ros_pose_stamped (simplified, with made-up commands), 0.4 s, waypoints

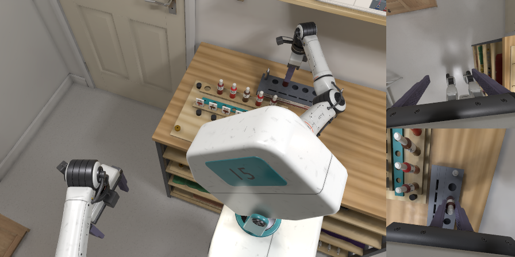R 83 -768 90, 0 0 -100, 2 -100 0, 26. L 432 86 307, 0 0 -100, 0 -100 0, 128. Base. Camera 128 234 1172, 19 -47 -86, -93 -38 0
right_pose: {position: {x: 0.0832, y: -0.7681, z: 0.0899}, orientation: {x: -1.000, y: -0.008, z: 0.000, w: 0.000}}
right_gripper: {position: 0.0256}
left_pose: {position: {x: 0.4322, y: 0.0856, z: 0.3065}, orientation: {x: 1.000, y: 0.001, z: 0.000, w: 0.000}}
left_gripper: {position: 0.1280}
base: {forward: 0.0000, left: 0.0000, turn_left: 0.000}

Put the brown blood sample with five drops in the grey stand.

right_pose: {position: {x: 0.0831, y: -0.7681, z: 0.0879}, orientation: {x: -1.000, y: -0.008, z: 0.000, w: -0.001}}
right_gripper: {position: 0.0000}
left_pose: {position: {x: 0.4322, y: 0.0857, z: 0.3065}, orientation: {x: 1.000, y: 0.001, z: 0.000, w: 0.000}}
base: {forward: -0.0001, left: 0.0000, turn_left: 0.000}
